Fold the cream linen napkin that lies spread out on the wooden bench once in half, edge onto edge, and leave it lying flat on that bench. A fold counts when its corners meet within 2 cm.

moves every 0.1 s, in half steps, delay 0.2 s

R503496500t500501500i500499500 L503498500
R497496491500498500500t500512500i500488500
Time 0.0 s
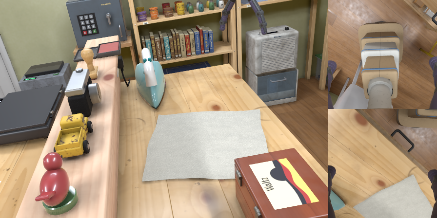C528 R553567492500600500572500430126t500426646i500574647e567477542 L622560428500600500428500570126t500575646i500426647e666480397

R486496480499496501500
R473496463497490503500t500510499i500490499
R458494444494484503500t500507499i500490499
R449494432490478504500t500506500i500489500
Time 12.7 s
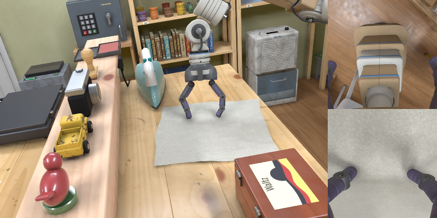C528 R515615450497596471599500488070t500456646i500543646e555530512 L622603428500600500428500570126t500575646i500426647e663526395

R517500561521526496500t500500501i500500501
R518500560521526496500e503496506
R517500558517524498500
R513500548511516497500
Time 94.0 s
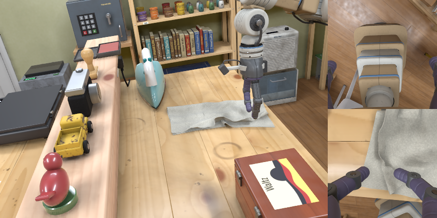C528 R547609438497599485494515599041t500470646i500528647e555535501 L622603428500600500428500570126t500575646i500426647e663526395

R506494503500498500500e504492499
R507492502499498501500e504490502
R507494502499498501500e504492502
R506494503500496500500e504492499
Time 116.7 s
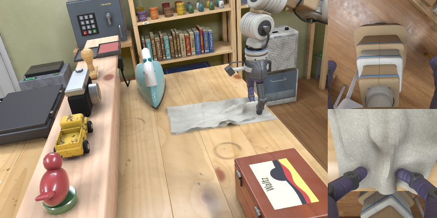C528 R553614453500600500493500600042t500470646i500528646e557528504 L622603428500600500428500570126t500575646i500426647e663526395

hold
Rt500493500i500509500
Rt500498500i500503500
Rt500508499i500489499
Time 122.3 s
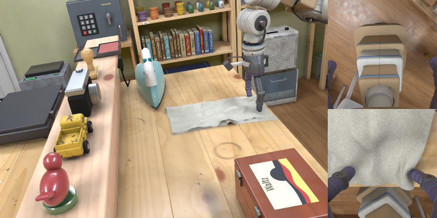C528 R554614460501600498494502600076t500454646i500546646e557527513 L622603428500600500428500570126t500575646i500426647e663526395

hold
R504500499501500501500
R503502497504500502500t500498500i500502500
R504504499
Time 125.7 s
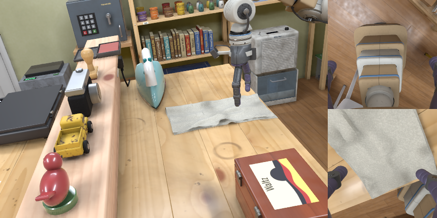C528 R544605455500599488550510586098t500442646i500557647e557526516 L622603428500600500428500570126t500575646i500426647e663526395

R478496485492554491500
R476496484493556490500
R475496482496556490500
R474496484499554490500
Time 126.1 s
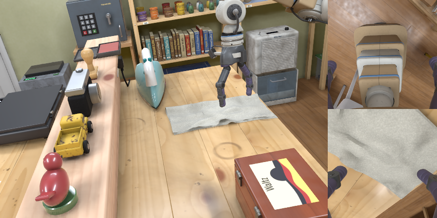C528 R538605452500598481580511558099t500442646i500558647e556528517 L622603428500600500428500570126t500575646i500426647e663526395

R469498479502554490500
R465504478502548490500
R474516481500530494500
R486528491499512499500
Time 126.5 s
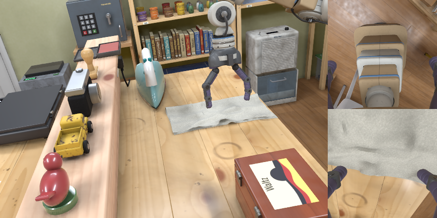C528 R532605448500598480598504521099t500442646i500558647e555530511 L622603428500600500428500570126t500575646i500426647e663526395

R496530498501502501500
R503526500503500500500
R504520499504498499500
R503514500t500498500i500502500
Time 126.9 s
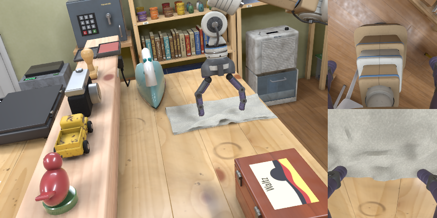C528 R527610446501598481600501507099t500442646i500558647e554533507 L622603428500600500428500570126t500575646i500426647e663526395

R503510500
R503504500t500497500i500504500
R501500499
R500500497t500496500i500505500
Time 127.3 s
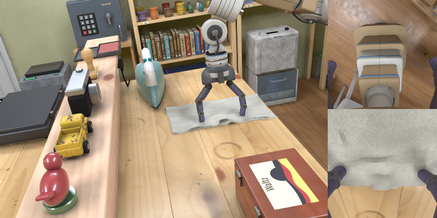C528 R527615445502598483600500508102t500440646i500559647e554535505 L622603428500600500428500570126t500575646i500426647e663526395

R497500497t500496500
R494498494t500494500i500506500
R493498493t500494500
R494500494t500493499i500507499e496520482
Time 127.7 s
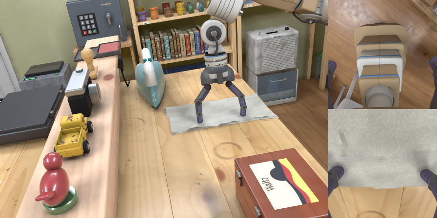C528 R526615445502598483600500508109t500438646i500563647e554535504 L622603428500600500428500570126t500575646i500426647e663526395

R494498494t500494499e492532480
R496496496t500494498i500506499e493532479
R499490499t500496499i500503500e499514487
R503480500499500501500t500501500i500500501e503496494
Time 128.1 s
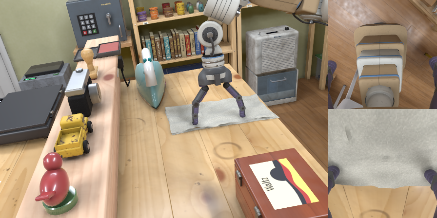C528 R524615443501598483600500508122t500430646i500569646e553538501 L622603428500600500428500570126t500575646i500426647e663526395

R504468502497502503500t500503502i500497501
R504462502494502503500t500503501
R504460502493500504500e505476514
R504466502494500503500e508472512
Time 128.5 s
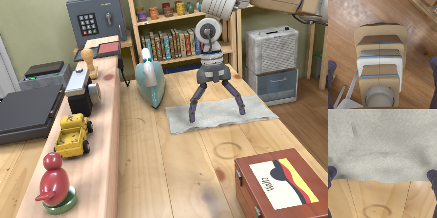C528 R524611443501598482600501507126t500428645i500571647e553538501 L622603428500600500428500570126t500575646i500426647e663526395

R504478502
hold
hold
hold
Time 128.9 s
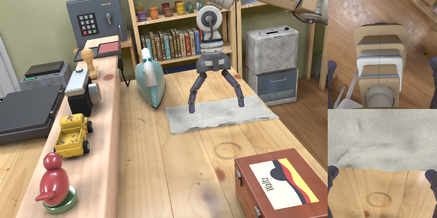C528 R524605443499597478600503507123t500430646i500569647e554533505 L622603428500600500428500570126t500575646i500426647e663525395

R505500509t500502500i500499500
R508502517t500508502i500489503
R511508526504498499500t500503500i500497500e501494510
R512512530509498497500t500510502i500485503e506488506
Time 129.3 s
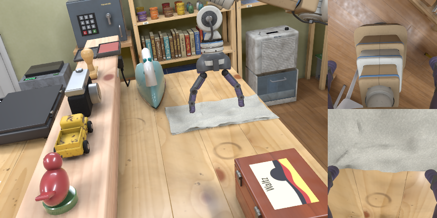C528 R524606444499597478600503507121t500431646i500569647e554534505 L622603428500600500428500570126t500575646i500426647e663526395

R509516524t500498500i500504499e501494504
R507520513t500507501i500490501e497504500
R504522504501500499500t500495498i500507497
R504520502504500499500i500506498
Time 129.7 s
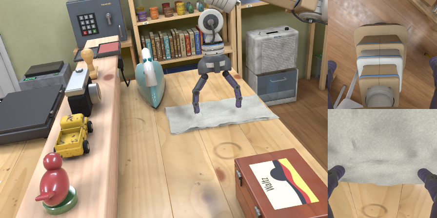C528 R525609449500598481600501508108t500437647i500561649e554532509 L622603428500600500428500570126t500575646i500426647e663526395

R503516500504500499500t500494499
R503512500t500496500i500505499
R504508502
R503502500t500497500i500503500
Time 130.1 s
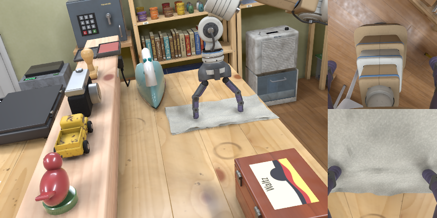C528 R525614450502599484600500507116t500433646i500566647e554534507 L622603428500600500428500570126t500575646i500426647e663526395

R500500497
R494500494t500497500i500504500
R489498491t500497500
R485498487t500495499i500505499
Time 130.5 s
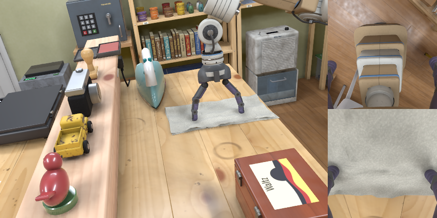C528 R525615449502599484600500508122t500431646i500569647e554534507 L622603428500600500428500570126t500575646i500426647e663526395

R486498486e498524466
R490498490t500496499i500505499e492538472
R497490497t500498500i500502500e495526483
R501480501499500501500i500500501
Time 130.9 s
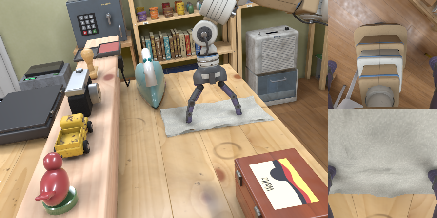C528 R521615446502599484600500508126t500426646i500574646e554536502 L622603428500600500428500570126t500575646i500426647e663526395

R504468502497500503500t500501501i500498501
R504460502494500503500e507476510
R504462502494500503500e508474514
R504466502494500503500e508476514
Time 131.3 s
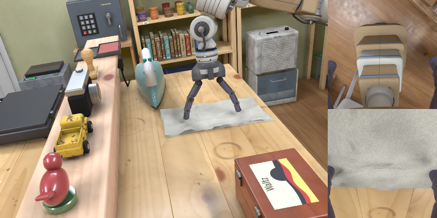C528 R521610446500598482600501508126t500425646i500575647e553538502 L622603428500600500428500570126t500575646i500426647e663526395

R504478502
hold
hold
hold
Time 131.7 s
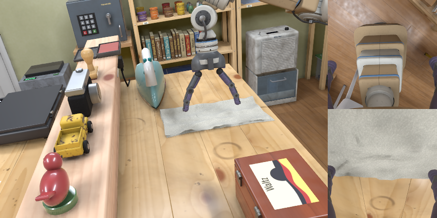C528 R521605446499598479600503507126t500425646i500574647e555533505 L622603428500600500428500570126t500575646i500426647e663526395

R506476503
R507452510e517468500
R510432534501500504500e525446520
R514422561504500504500e527444540
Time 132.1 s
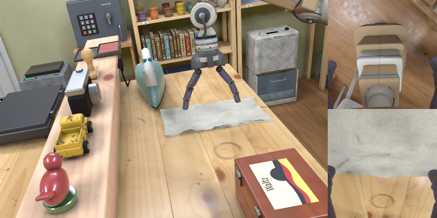C528 R521602447499598479600502508126t500425646i500574647e555532505 L622603428500600500428500570126t500575646i500426647e663526395

R516422581506502506500e530446554
R516432587506502506500e534450559
R518434594507500504500e538454560
R518438591506500503500e543456553
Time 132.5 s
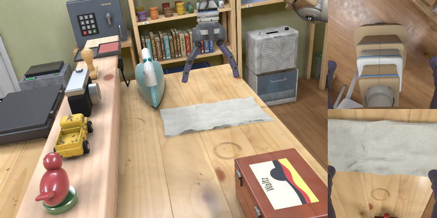C528 R523587460495598481600506507126t500425646i500574647e561520515 L622603428500600500428500570126t500575646i500426647e663526395

R514452567e536468535
R510468543e525480515
R507484519503500500500
hold
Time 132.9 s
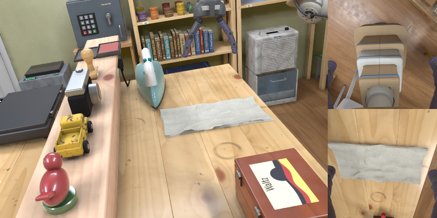C528 R525576477493598483599508507126t500425646i500574647e570511528 L622603428500600500428500570126t500575646i500426647e663526395

R503496500
hold
hold
hold
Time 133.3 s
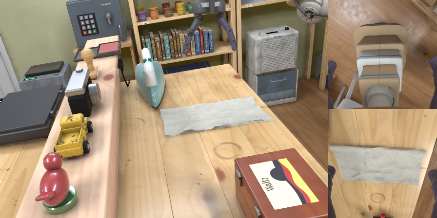C528 R526574478493598484599508507126t500425646i500574647e571509528 L622603428500600500428500570126t500575646i500426647e663526395

R503498500
hold
hold
hold
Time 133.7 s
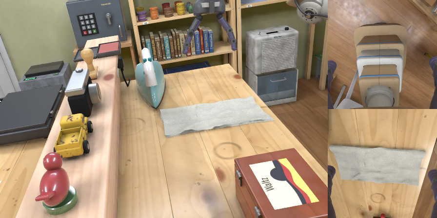C528 R526575478493598484599508507126t500425646i500574647e571509528 L622603428500600500428500570126t500575646i500426647e663526395

hold
hold
hold
hold
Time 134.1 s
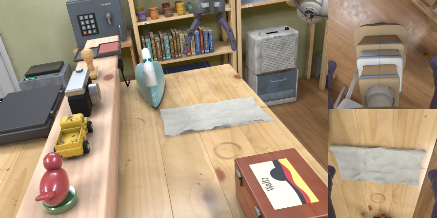C528 R525575478493598484599508507126t500425646i500574647e571510528 L622603428500600500428500570126t500575646i500426647e663526395

done
